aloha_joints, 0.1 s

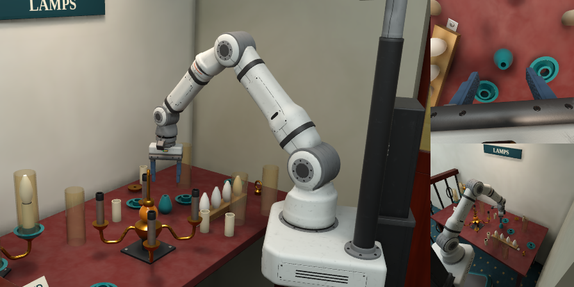R joints 30 41 98 1 43 51, 548 -274 132, -1 2 -100, 99 15 -1, 74. Torso joints 517. Camera 92 1384 809, 16 -94 -30, -98 -18 4
[0.516, 0.708, 1.703, 0.020, 0.751, 0.887, 0.67, 0.517]

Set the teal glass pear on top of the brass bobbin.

[0.515, 0.762, 1.717, 0.002, 0.660, 0.884, 0.67, 0.517]
